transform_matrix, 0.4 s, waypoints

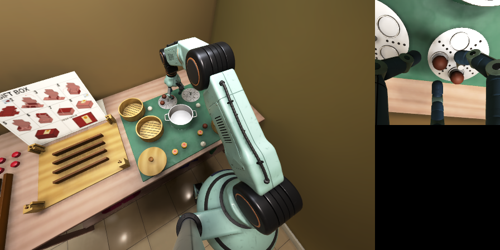R 618 193 91, 0 0 -100, 4 100 0, 52, tips 0 -34 147, 29 17 146, -29 17 146. Base. Camera 33 200 704, 48 -8 -87, -16 -99 0
matrix: -0.999 0.044 0.004 0.618 0.044 0.999 0.000 0.193 -0.004 0.000 -1.000 0.091; gripper: 0.052; thumb: 0.000 -0.034 0.147; index: 0.029 0.017 0.146; middle: -0.029 0.017 0.146
base: 0.000 0.000 0.000

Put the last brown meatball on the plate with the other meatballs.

matrix: -0.879 0.477 -0.003 0.510 0.477 0.879 0.000 0.119 0.003 -0.001 -1.000 0.111; middle: -0.030 0.017 0.146
